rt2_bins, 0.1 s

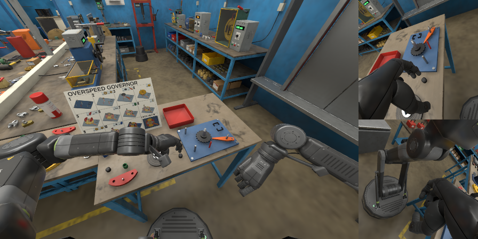R 212 -243 97, 2 2 -100, -65 76 1, 20, tips 16 23 107, 17 71 108, 6 44 74, -10 40 66, -21 39 60. L 317 28 114, -8 -12 -99, -79 62 -1, 65, tips 15 -6 125, 23 -86 126, 6 -87 126, -10 -40 66, -21 -39 60. Base. Head 0 45. Camera 73 -1 576, 71 0 -71, 0 -100 0

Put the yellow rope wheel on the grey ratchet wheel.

0 128 128 128 128 128 128 204 128 128 128 128 128 128 128 128 128 128 128 128 128 128 128 130 151 128 128 127 135 111 128 121 128 128 132 128 128 132 127 128 128 127 128 128 127 128 128 128 128 128
